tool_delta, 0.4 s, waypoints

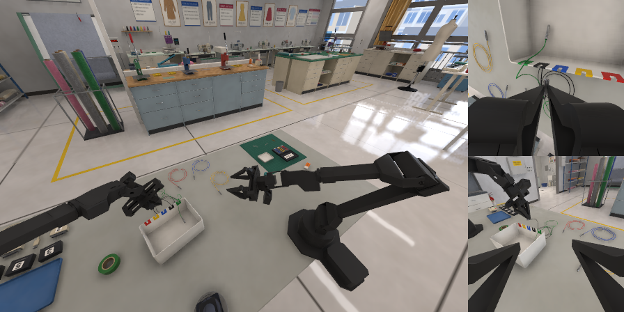R -9 468 402, -92 35 18, 20 4 98, 66. L -310 555 378, 17 90 39, -69 40 -60, 4. Camera 679, 0 63 77, 100 0 0

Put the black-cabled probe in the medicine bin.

R500500500 L601508521479515499496
